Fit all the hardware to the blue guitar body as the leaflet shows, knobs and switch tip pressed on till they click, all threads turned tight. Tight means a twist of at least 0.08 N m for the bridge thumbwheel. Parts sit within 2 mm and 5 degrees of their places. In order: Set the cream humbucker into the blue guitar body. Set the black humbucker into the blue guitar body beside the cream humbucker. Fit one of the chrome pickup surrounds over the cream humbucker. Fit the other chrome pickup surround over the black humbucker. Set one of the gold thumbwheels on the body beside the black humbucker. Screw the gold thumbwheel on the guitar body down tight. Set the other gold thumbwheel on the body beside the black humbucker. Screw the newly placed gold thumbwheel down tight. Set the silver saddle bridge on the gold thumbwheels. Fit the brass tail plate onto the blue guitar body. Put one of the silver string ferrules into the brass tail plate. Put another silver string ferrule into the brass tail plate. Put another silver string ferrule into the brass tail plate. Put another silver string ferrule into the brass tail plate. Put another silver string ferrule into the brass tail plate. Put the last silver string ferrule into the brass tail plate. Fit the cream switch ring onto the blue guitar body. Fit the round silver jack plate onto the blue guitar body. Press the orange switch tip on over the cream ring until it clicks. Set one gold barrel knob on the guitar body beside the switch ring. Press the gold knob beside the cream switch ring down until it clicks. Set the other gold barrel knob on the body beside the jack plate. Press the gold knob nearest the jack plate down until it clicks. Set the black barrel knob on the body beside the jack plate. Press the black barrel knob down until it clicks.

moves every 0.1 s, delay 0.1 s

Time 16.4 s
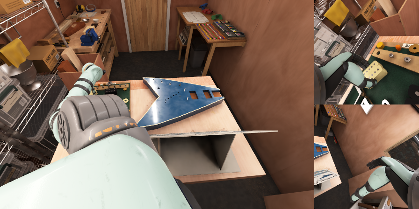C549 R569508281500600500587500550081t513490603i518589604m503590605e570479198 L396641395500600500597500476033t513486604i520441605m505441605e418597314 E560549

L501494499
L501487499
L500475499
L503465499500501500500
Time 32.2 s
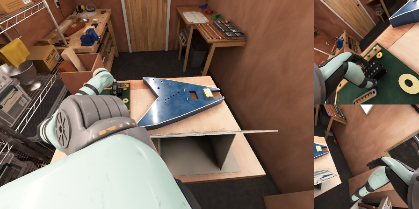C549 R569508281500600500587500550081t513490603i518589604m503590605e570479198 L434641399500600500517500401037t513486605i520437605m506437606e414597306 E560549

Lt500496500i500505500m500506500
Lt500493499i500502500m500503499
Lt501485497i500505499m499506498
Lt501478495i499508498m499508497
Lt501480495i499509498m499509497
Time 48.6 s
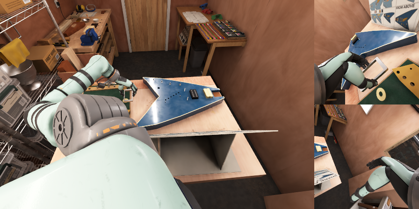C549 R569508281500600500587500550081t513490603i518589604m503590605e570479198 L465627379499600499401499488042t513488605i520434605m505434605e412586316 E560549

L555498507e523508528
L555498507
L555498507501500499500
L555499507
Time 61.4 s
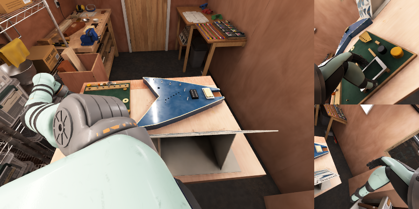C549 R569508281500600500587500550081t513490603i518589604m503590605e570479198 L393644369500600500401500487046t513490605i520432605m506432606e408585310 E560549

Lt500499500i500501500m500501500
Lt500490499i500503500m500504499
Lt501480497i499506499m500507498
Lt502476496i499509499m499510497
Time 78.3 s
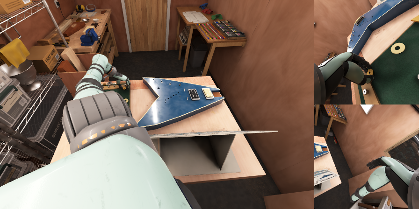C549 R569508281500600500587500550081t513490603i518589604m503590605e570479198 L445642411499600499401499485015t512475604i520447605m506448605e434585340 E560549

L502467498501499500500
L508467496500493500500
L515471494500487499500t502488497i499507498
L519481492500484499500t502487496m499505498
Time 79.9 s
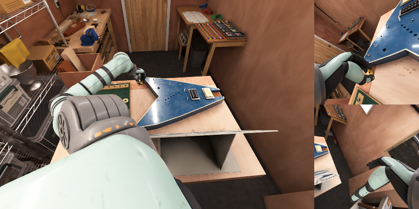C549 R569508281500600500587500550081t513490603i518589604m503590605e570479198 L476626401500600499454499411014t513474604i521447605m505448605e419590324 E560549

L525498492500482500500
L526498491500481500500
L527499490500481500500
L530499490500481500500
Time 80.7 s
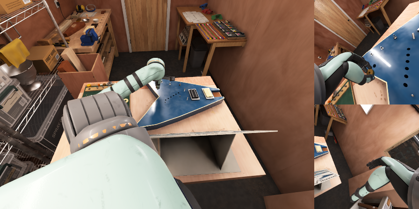C549 R569508281500600500587500550081t513490603i518589604m503590605e570479198 L503627393500600500509500400014t513474604i521447605m505448605e442601333 E560549

L549499484500483500500
L550500483500486500500
L548499483500489500500
L543499485500490500500
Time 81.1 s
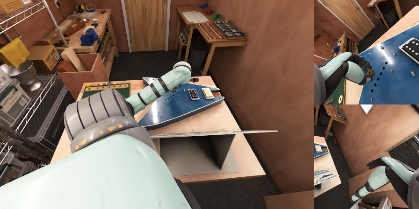C549 R569509281500600500587500550081t513490603i518589604m503590605e569479198 L524627387500600499531499405014t513474604i521447605m505448605e469610333 E560549

L537500487500491500500
L530501489500493500500
L523502491501495500500t501487496e524499496
L514504494501497500500e512498500
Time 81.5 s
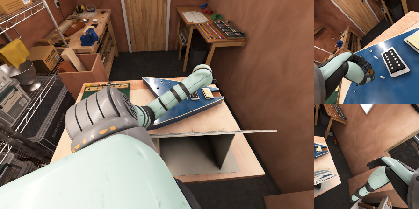C549 R569509281500600500587500550081t513490603i518589604m503590605e569479198 L538628383500600500541500409014t513474604i521447605m505448605e486612330 E560549

L506505496
hold
L500499499
hold
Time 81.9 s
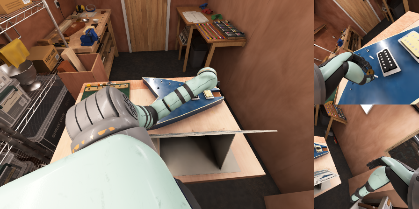C549 R569508281500600500587500550081t513490603i518589604m503590605e569479198 L540630382500600500542500409014t512474604i521448605m505448605e487612329 E560549

hold
hold
Le493493511
Le485484523
Le483477528
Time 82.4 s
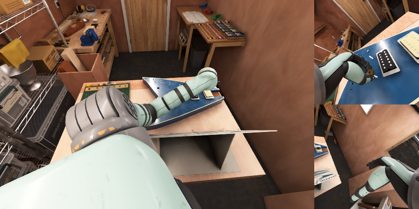C549 R569508281500600500587500550081t513490603i518589604m503590605e569479198 L540630382500600500542500409014t512474604i521448605m505448605e484609334 E560549

L499498499e484472530
Le485467531
Le488463530
L499497498e493471521
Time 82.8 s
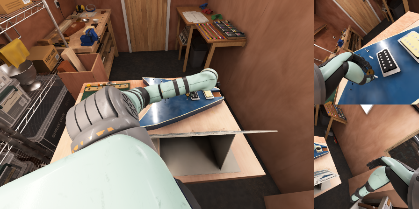C549 R569508281500600500587500550081t513490603i518589604m503590605e569479198 L541631382499600500542501409014t512474604i521448605m505448605e478595347 E560549

Le497486509
hold
hold
hold
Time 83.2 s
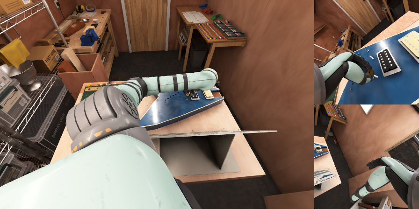C549 R569509281500600500587500550081t513490603i518589604m503590605e569479198 L540630382500600500542500409014t512474604i521448605m505448605e476592349 E560549

L500499498500499500500
hold
L501500497
L501500496
L500500496
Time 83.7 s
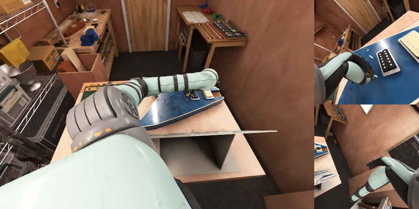C549 R569509281500600500587500550081t513490603i518589604m503590605e569479198 L541631381500600500543500410014t512474604i521448605m505448605e477592349 E560549

L500500497
L500500498
L500500498
L499500498
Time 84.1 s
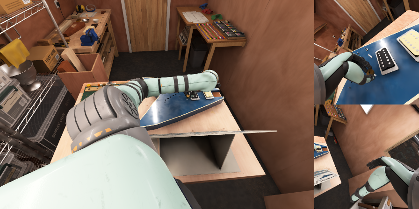C549 R569509281500600500587500550081t513490603i518589604m503590605e569479198 L541632381500600500543500410014t512474604i521448605m505448605e477593349 E560549

L499500499
L500500499
L500502498
L499503498
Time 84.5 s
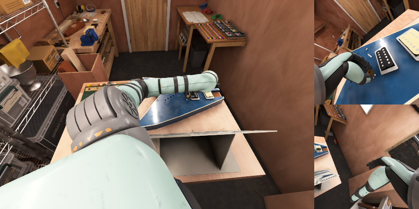C549 R569509281500600500587500550081t513490603i518589604m503590605e569479198 L541633381500600500543500410014t512474604i521448605m505448605e477593349 E560549

L499505499
L500498499
hold
hold
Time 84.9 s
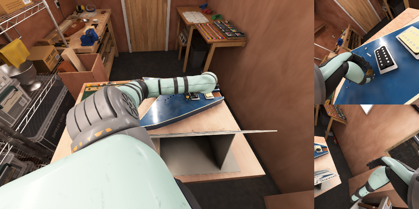C549 R569509281500600500587500550081t513490603i518589604m503590605e569479198 L541633381500600500543500410014t512474604i521448605m505447605e477593349 E560549

Lt501487496i498509497
hold
hold
L500497498
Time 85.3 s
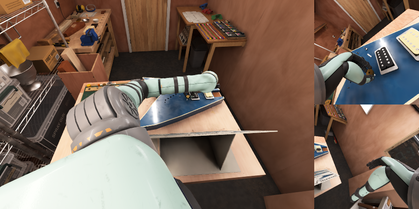C549 R569509281500600500587500550081t513490603i518589604m503590605e569479198 L541633381500600500543500410014t511474604i520448605m505447605e477593349 E560549

L499495498
L499494498500500499500
L499495499501500496500
L498497499501500494500
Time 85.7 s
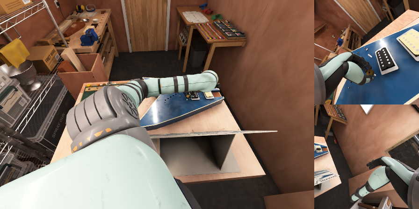C549 R569509281500600500587500550081t513490603i518589604m503590605e569479198 L541632381501600500543499410014t511474604i520448605m505447605e476593349 E560549

L497498498501500494500t503487496m501506498
L498499498501500495500
L499500499
L500500499
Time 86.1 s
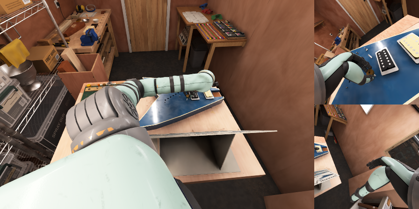C549 R569509281500600500587500550081t513490603i518589604m503590605e569479198 L540632381509600501543497410014t511474604i520448605m506447605e473593349 E560549

L500500498t503489497m500504499
L500500498t503491498i498507498m499503499
L499500499
L499501499
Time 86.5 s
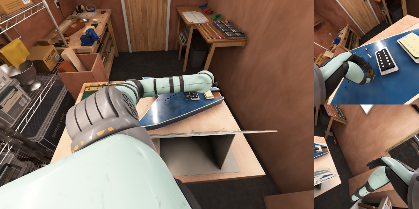C549 R569509281500600500587500550081t513490603i518589604m503590605e569479198 L540633381509600501543497410015t512474604i520447605m506447605e472593349 E560549

L499498499t502488497i499508498m500504499
Lt502487496
Li499509497
hold
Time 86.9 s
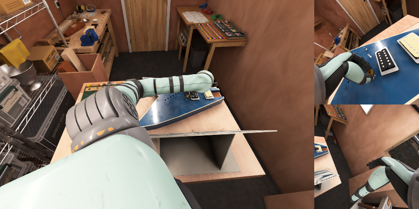C549 R569509281500600500587500550081t513490603i518589604m503590605e569479198 L540633381509600501543497410015t513474604i520447606m506448605e473593349 E560549

hold
hold
hold
L500497498
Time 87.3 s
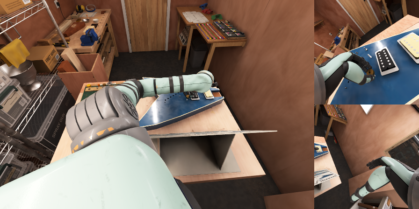C549 R569509281500600500587500550081t513490603i518589604m503590605e569479198 L540633381509600501543497410014t513474604i520448605m506448605e473593349 E560549

L500495498
L499495498500500498500
L498496497501500496500
L498498497502500497500
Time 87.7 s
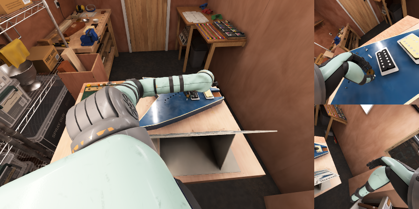C549 R569509281500600500587500550081t513490603i518589604m503590605e569479198 L540632381511599501543496410014t512474604i520447605m506448605e471593349 E560549

L499500498
L500500498
L500500498
L500500499
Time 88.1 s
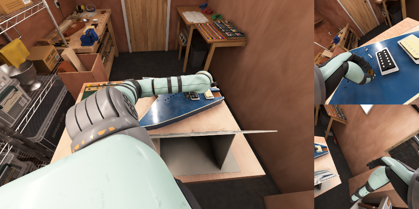C549 R569509281500600500587500550081t513490603i518589604m503590605e569479198 L540632381513599503543497410014t512474604i520447605m506448605e471593349 E560549

L499501499
L499501498
L499503498t502486495m500504498
L500505499
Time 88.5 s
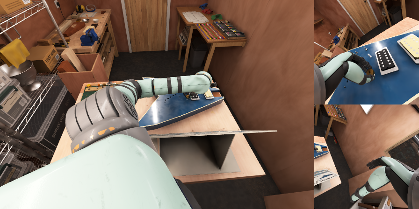C549 R569509281500600500587500550081t513490603i518589604m503590605e569479198 L540633381513599503543497410014t513474604i520447605m506448605e471593349 E560549

L499497499t502487496
hold
hold
hold
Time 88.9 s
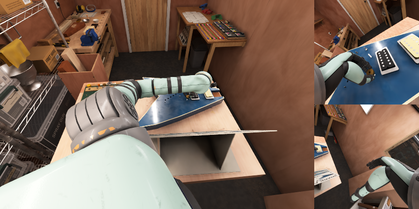C549 R569509281500600500587500550081t513490603i518589604m503590605e569479198 L540633381513599503543497410014t513474604i520448605m506448605e471593348 E560549

hold
hold
L500497498t501491498i498507498m500502500
L500495498
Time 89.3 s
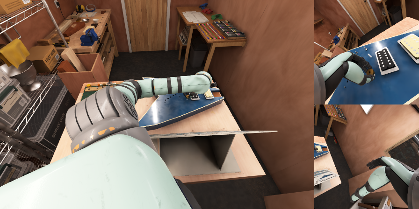C549 R569509281500600500587500550081t513490603i518589604m503590605e569479198 L540633381513599503543497410014t513474604i520448605m506448605e471593348 E560549

L500494499500500499500
L500496499501500498500
L500498499501500497500
L500498499501500496500
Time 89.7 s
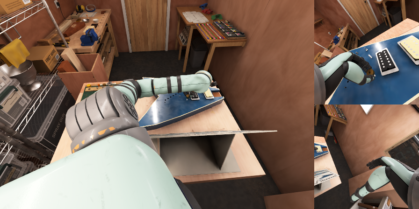C549 R569509281500600500587500550081t513490603i518589604m503590605e569479198 L540632381515599503543497410015t512475604i520447605m506447606e470593348 E560549

L499498499501500497500
L499500498
hold
L500500499
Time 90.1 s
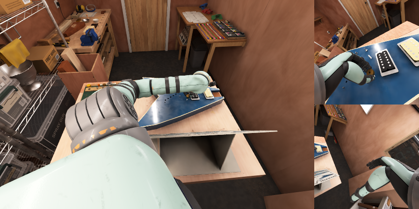C549 R569509281500600500587500550081t513490603i518589604m503590605e569479198 L540632381518598504543496410015t512475604i520447605m506447606e469593348 E560549

L500501499
hold
L499501498
L499503498
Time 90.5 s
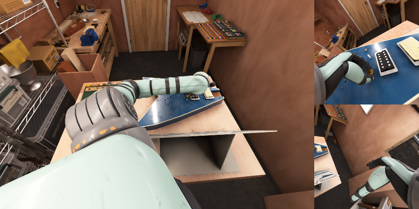C549 R569509281500600500587500550081t513490603i518589604m503590605e569479198 L540633381518598504543496410015t512475604i520447605m506447605e468593348 E560549

L499505498t502489497m500503499
L499497499t502487496m500504498
L500496499i499508498
hold
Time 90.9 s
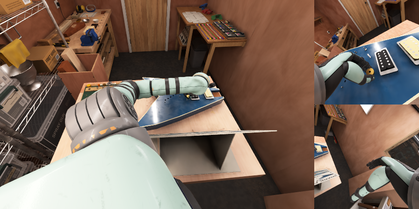C549 R569509281500600500587500550081t513490603i518589604m503590605e569479198 L540633381518598504543496410015t513474604i520447605m506448605e469593348 E560549

hold
hold
hold
L499497498t500491498i499507498m499503500
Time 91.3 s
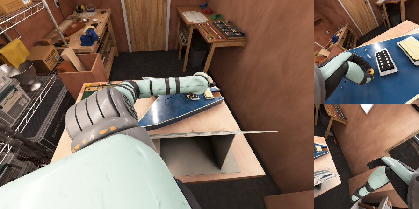C549 R569509281500600500587500550081t513490603i518589604m503590605e569479198 L541633381518598504543496410014t513474604i520447606m506448605e469593348 E560549

L499495498
L499495499500500499500m500503499
L499497499501500497500t502491497
L498498498501500496500
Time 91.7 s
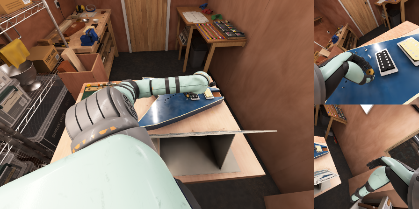C549 R569509281500600500587500550081t513490603i518589604m503590605e569479198 L540632381519598504543496410015t512474604i520447606m506447606e468593348 E560549

L497498498501500495500
L497498498501500495500
L498497498501500495500
L498498498501500496500
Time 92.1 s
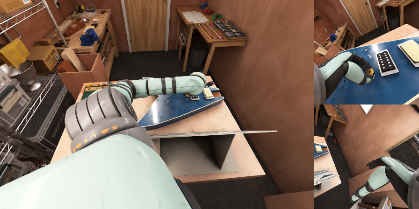C549 R569509281500600500587500550081t513490603i518589604m503590605e569479198 L540632381526596506542494410015t512474604i520447606m506447606e464593348 E560549

L499500499
L500501499
L500501498
L499500498
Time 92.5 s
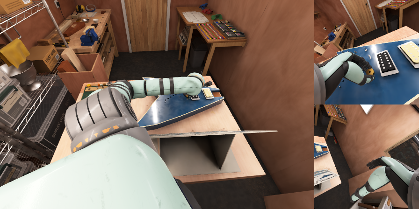C549 R569509281500600500587500550081t513490603i518589604m503590605e569479198 L540633381529596506542493409015t512474604i520447606m506447606e463593347 E560549

L499500498
L499501499
L500502499
L500503498
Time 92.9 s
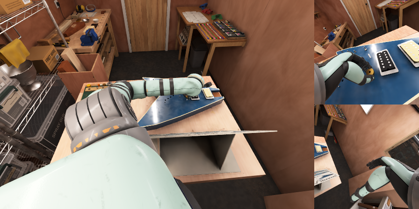C549 R569509281500600500587500550081t513490603i518589604m503590605e569479198 L539634381529596506542493409015t512474604i520447606m506447606e463594347 E560549

L500503498
L499503499
L499503499
L500503499
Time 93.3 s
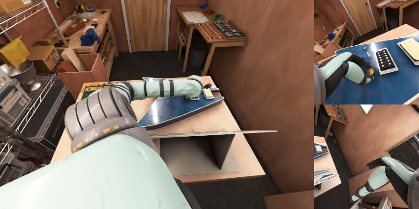C549 R569509281500600500587500550081t513490603i518589604m503590605e569479198 L539636381529596506542493410015t512474604i520447606m506447606e463594347 E560549

L500504498
L499503498
hold
L500498499t502489498i499508498m499504499
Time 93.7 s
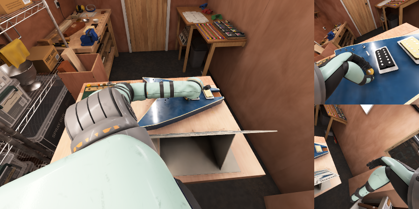C549 R569509281500600500587500550081t513490603i518589604m503590605e569479198 L540638381529596506542494409015t513475604i520447606m506448605e463595346 E560549

Lt502489497
Li498508497
hold
hold
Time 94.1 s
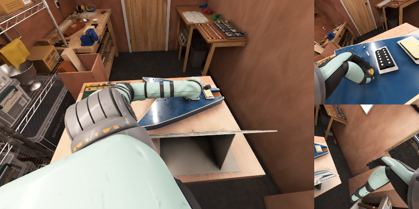C549 R569509281500600500587500550081t513490603i518589604m503590605e569479198 L540637381529596506542493409014t513475604i520448606m505448605e463595346 E560549

hold
L499498498
L499496498
L499494498
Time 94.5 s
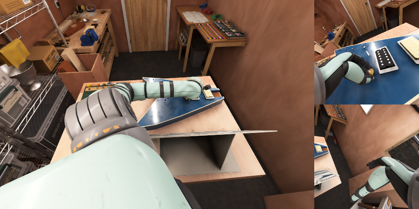C549 R569509281500600500587500550081t513490603i518589604m503590605e569479198 L539637381529596506542493409015t513475604i520447605m505448605e463595346 E560549

L500492498
L500492499t501490497i499507498m500502499
L500492499
L500492499
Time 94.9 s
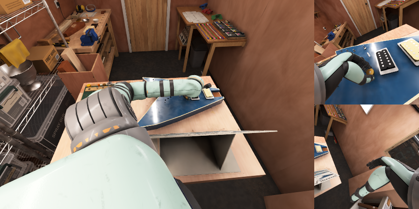C549 R569509281500600500587500550081t513490603i518589604m503590605e569479198 L540635381529596506542493409015t512474604i520447605m505448605e463594347 E560549

L499492499t501491498m500503499
L499493498
L500495498500500499500
L500496498500500497500
